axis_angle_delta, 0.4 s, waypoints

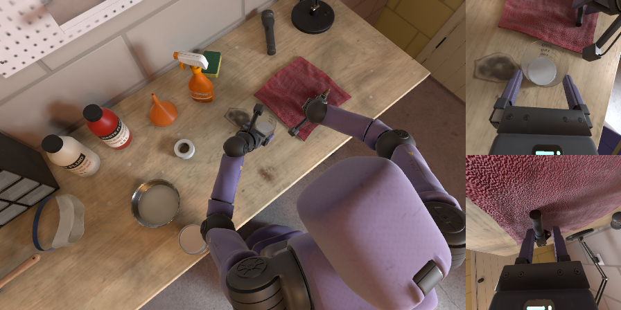R 494 -201 35, 49 -31 -81, 75 63 21, 30. L 446 4 73, 45 -59 -67, -80 -61 0, 68. Camera 94 168 895, 34 -6 -94, -28 -96 -4

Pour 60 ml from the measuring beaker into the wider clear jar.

right position: -1.9 1.1 4.7; gripper: 6.8
left position: 1.1 -1.6 -1.8; rotation: 0.12 -0.68 0.73 0.1
